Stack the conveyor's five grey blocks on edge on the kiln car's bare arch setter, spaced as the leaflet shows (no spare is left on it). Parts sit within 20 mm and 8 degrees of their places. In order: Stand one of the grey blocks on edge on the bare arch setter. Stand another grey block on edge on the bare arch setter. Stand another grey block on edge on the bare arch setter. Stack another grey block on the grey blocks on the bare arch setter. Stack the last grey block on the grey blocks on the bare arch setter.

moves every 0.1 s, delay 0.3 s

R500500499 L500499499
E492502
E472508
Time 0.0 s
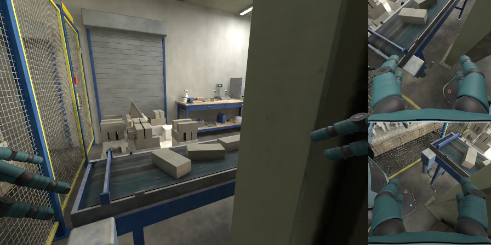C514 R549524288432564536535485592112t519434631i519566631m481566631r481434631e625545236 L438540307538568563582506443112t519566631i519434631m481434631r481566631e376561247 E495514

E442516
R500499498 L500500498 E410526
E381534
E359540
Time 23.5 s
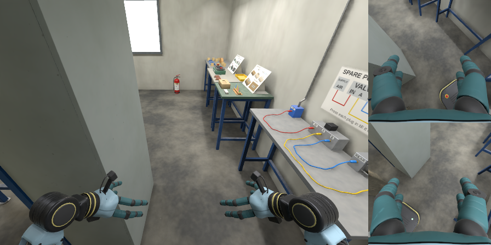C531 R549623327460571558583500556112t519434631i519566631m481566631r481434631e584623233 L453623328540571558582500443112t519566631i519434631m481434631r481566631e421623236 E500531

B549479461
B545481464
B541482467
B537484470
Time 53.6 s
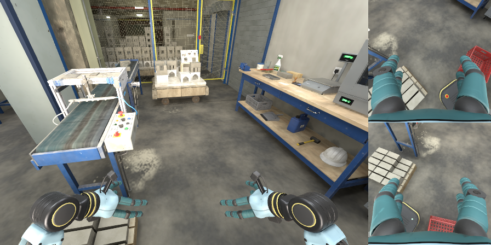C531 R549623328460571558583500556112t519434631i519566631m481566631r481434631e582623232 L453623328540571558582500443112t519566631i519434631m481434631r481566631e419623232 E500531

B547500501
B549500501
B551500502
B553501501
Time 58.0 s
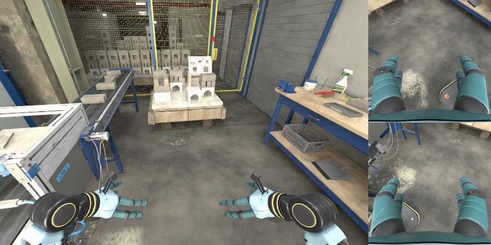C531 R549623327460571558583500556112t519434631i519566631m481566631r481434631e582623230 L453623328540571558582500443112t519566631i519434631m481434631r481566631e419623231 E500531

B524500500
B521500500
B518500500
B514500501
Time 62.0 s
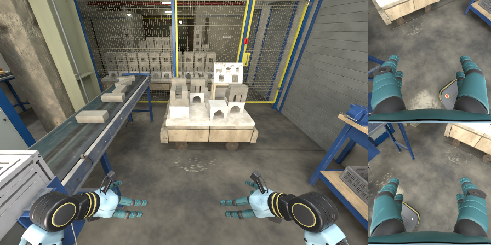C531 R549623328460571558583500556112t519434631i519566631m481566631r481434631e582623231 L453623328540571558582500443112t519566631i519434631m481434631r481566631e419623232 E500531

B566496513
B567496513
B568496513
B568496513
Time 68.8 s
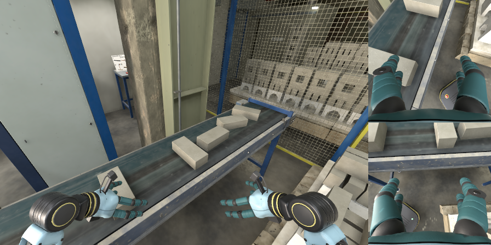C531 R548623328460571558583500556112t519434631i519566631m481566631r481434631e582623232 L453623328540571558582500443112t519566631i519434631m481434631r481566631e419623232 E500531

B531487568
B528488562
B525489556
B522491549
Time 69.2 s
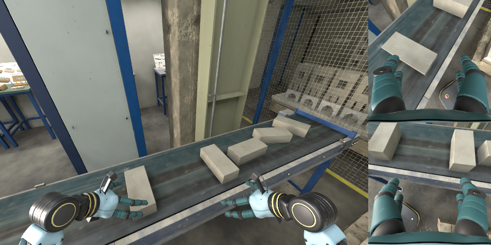C531 R548623327460571558583500556112t519434631i519566631m481566631r481434631e582623231 L453623328540571558582500443112t519566631i519434631m481434631r481566631e419623232 E500531

B518492540
B514493531
B510495523
B506497514
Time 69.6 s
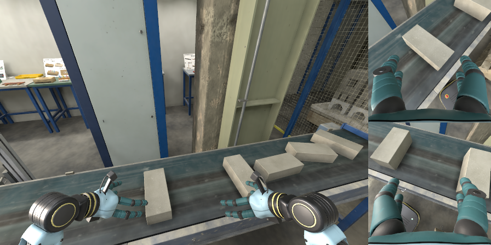C531 R548623327460571558583500556112t519434631i519566631m481566631r481434631e582623231 L453623328540571558582500443112t519566631i519434631m481434631r481566631e419623231 E500531

hold
hold
B500500500
Lt500503499i500497499m500497499r500503499
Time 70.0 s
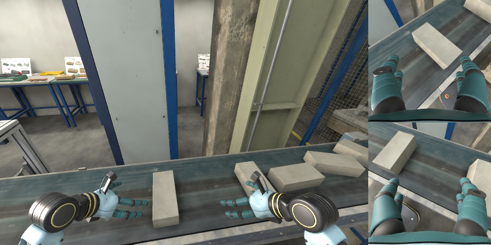C531 R548623327460571558583500556112t519434631i519566631m481566631r481434631e582623230 L453623328540571558582500443112t519566631i519434631m481434631r481566631e419623231 E500531

Lt500511495i500489495m500489495r500511495
Lt500521488i500479488m500479488r500521488
Lt500523484i500476484m500476484r500524484
Lt500517487i500482486m500482486r500519486
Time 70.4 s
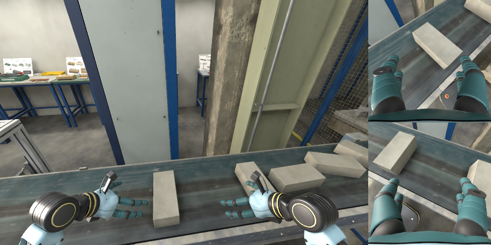C531 R549623328460571558583500556112t519434631i519566631m481566631r481434631e582623231 L453623328540571558582500443112t519567631i519433631m481433631r481566631e419623232 E500531

hold
hold
Li500498498m500498498
Lt500497502i500502502m500502502r500498502
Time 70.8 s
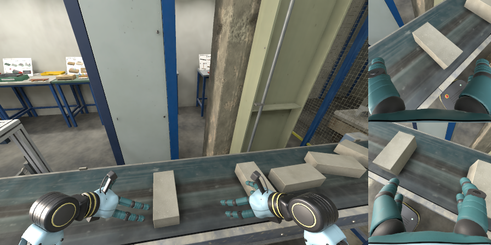C531 R549623328460571558583500556112t519434631i519566631m481566631r481434631e582623231 L453623328540571558582500443112t519591616i519410617m481410617r481590617e419623232 E500531

L502501500500498500500t500486509i500513509m500513509r500486509
L505503502500496500500i500513508m500513508
L516510509500487501500t500487508i500511506m500511506r500490505
L530518517501477502500t500489507i500509505m500509505r500491505
L542525525502468503500t500495504r500490506
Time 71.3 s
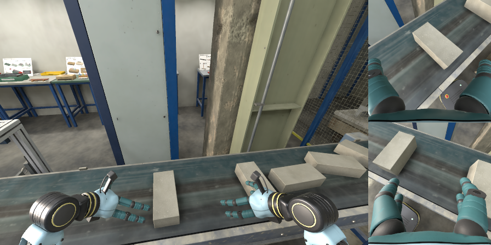C531 R549623328460571558583500556112t519434631i519566631m481566631r481434631e582623231 L453623328540571558583500444112t519589617i519411617m481411617r481591616e419623232 E500531

L550528529502463504500t500495503i500505503m500505503r500494504
L552527529503462504500i500504503m500504503r500495503
L551525528503464504500t500495502i500505502m500505502r500496502e566496523
L540518521503472503500t500499500i500500501m500500501r500499500e544493524
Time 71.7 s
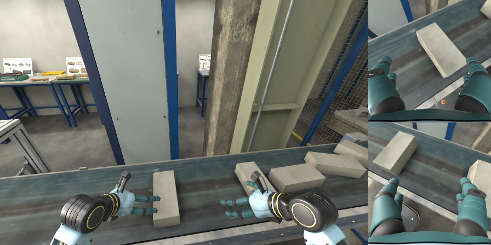C531 R549623328461571558583500556112t519434631i519566631m481566631r481434631e582623231 L460628333527572564592501460112t519575626i519423624m481423624r481579623e430626234 E500531

L525510513503482502500t500498501i500505502m500505502r500495502e522494521
L511504505502491501500t500493503i500513505m500512505r500488505e507497512
Lt500502499i500499500m500499500r500502499
Lt500500501i500500501m500500501r500500501
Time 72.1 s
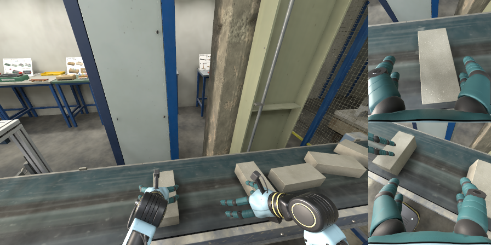C531 R548623328460571558583500556112t519434631i519566631m481566631r481434631e581623231 L477639344490571570599506508112t519571628i519428627m481428627r481572627e452626241 E500531

Lt500504499i500494498m500494498r500506498
Lt500502499i500497498m500497498
Lt500497502i500503502m500503502r500499501
L499503501499500500500t500495503i500506503m500506503r500495503
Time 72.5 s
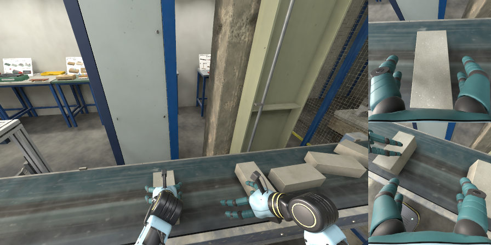C531 R548623328460571558583500556112t519434631i519566631m481566631r481434631e582623231 L481640346483570570598507516112t519570628i519431630m481431629r481569629e454625244 E500531

L498507504498500499500i500505502m500506502
L498515509495500499500t500494501i500506501m500507501r500494502
L497524514493501499500t500494500i500505500r500494500e498497518
L497531515493501499500i500505500m500505500r500495500e490497522
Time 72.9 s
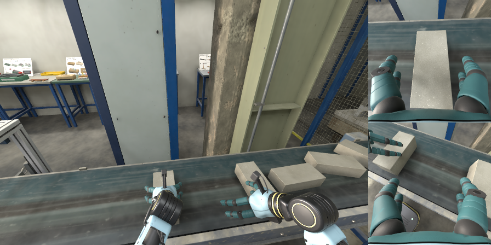C531 R548623328460571558583500556112t519434631i519566631m481566631r481434631e582623231 L480640346483570570598507516112t519568630i519432630m481432630r481569629e454625244 E500531

L496533514495501499500t500496500i500504500m500504500r500496500e488498518
L496527509t500495500i500504500m500504500r500495500e492498510
L497519505t500495500i500504500m500504500r500499500e496499504
L498511501t500496500i500504500m500499500r500500501
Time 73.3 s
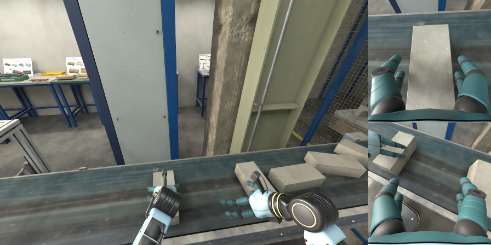C531 R548623328460571558583500556112t519434631i519566631m481566631r481434631e582623231 L480648351484575564599507515106t519561631i519439631m481439631r481562631e453624249 E500531

Lt500499500i500502500m500503501r500495501
Lt500488502i500519503m500522504r500476504
Lt500477501i500536501m500541501r500458502
Lt500470500i500546497m500549498r500452499
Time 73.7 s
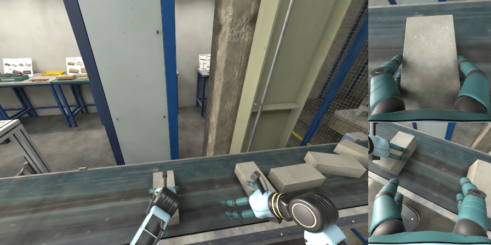C531 R548623328460571558583500556112t519434631i519566631m481566631r481434631e582623231 L479655354485576563599507515098t519557631i519442631m481440630r481563630e451624252 E500531

Lt500470500i500546497m500545498r500454499
Lm500543498
hold
L497503499501500499500
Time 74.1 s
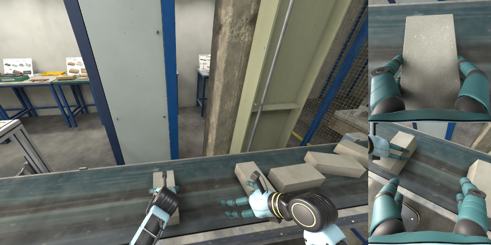C531 R548623328460571558583500556112t519434631i519566631m481566631r481434631e582623232 L479656354486577563599506515094t519555631i519445632m481445631r481558631e451624253 E500531

L495503499501500495500
L488500498503500484500
L479496497505500471500
L470494495507500459500e467509468
L465495494508500453500e460507466
L462499494508500452500
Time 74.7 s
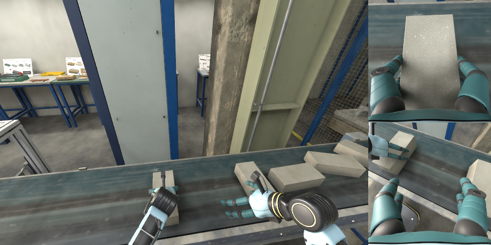C531 R548623328460571558583500556112t519434631i519566631m481566631r481434631e581623231 L478655353490577563599501515094t519555631i519445632m481445631r481557631e449624251 E500531

L461503494508500454500
L462506494507500457500
L463508494507500460500
L467507495506500468500t500469501m500542498
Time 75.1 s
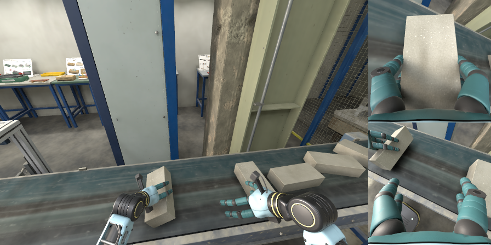C531 R548623328460571558583500556112t519434631i519566631m481566631r481434631e581623232 L470651353527567569587452513094t519556631i519446632m481446631r481558630e438627241 E500531

L473505496504500479500
L481502498503500490500
hold
L492499499
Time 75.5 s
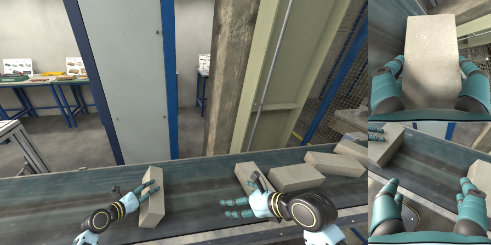C531 R548623328460571558583500556112t519434631i519566631m481566631r481434631e581623232 L462652351554543573555417508094t519557630i519447632m481447631r481560630e426626234 E500531

hold
L493499499500499502500
Lt500472502i500539498m500537499r500457501
L492499498t500488502i500518501m500517501r500481503
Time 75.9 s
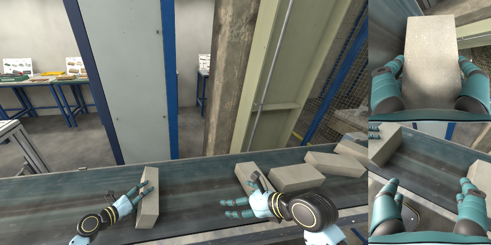C531 R548623328460571558583500556112t519434631i519566631m481566631r481434631e581623231 L458652350560531574541409506093t519556631i519447632m481448631r481559630e425625234 E500531

L490498498t500501500i500499500m500499500r500501500
L485496497t500502500i500497500m500497500r500502500
L479493496t500503500i500495500m500495500r500503500
L476490495499500504500t500505501i500492500m500489500r500503502
L480488494499500506500t500504501i500495500m500489500r500501503
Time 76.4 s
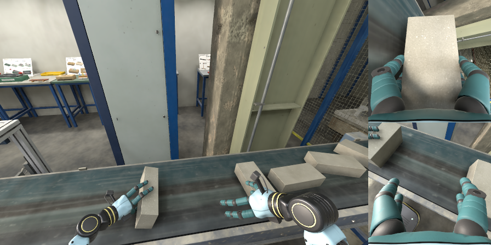C531 R548623327460571558583500556112t519434631i519566631m481566631r481434631e581623231 L457652350559532574541409506096t518558630i519446632m481448631r481561629e425625233 E500531

L492487496498500515500t500501501m500492500r500498502
L505485497496500525500t500499500i500499499m500495499
L510486499496500527500m500501500r500497500
L509488500497499522500t500499500
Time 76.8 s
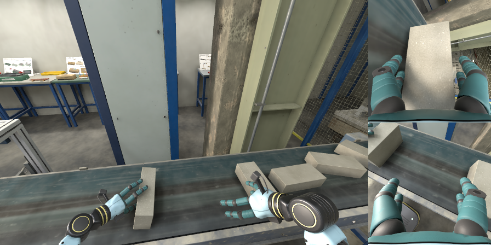C531 R549623327460571558583500556112t519434631i519566631m481566631r481434631e582623231 L451650349558534574544411506109t518564631i519439632m481438631r481566630e422624232 E500531

L505493500499499513500m500503501
Lm500502500
hold
hold
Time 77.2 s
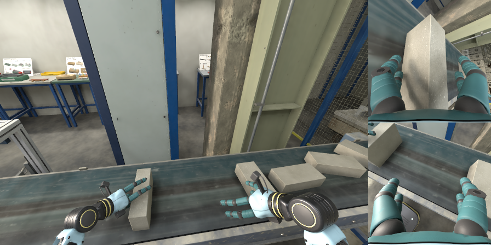C531 R548623328460571558583500556112t519434631i519566631m481566631r481434631e582623231 L452646349545552573568427510109t518563631i519438631m481435631r481563631e419623233 E500531

L504502499498501515500t500498500i500503500m500502500r500498500
L507504499496501529500t500495500i500505500m500505500r500495500
L509504499496501538500i500505500m500505500
L508504499496500538500t500496500i500505500m500505500r500495500
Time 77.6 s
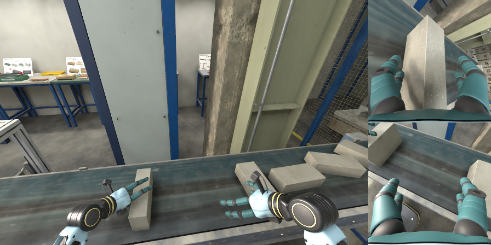C531 R549623328460571558583500556112t519434631i519566631m481566631r481434631e582623231 L453645349542554573571431510108t518562631i519438631m481437631r481562631e420624233 E500531

L507504499496500537500t500496500i500505500m500505500r500495500
L507504499496500534500t500496500i500505500m500505500r500495500
L505502499497500526500t500496500i500505500m500505500r500495500
L503501499498500516500t500496500i500505500m500505500r500495500
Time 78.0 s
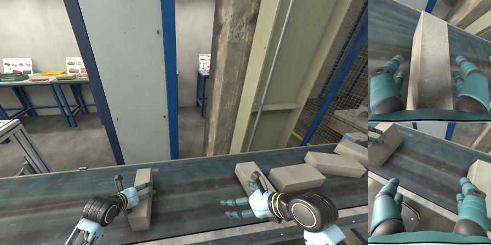C531 R549623328460571558583500556112t519434631i519566631m481566631r481434631e582623231 L455647349519569569593464511098t518557631i519443631m481443631r481557631e424624238 E500531

L501500499499500508500t500496500i500505500m500505500r500495500
Lt500496500i500505500m500505500r500495500
Lt500496500i500505500m500505500r500495500
Lt500496500i500505500m500505500r500495500
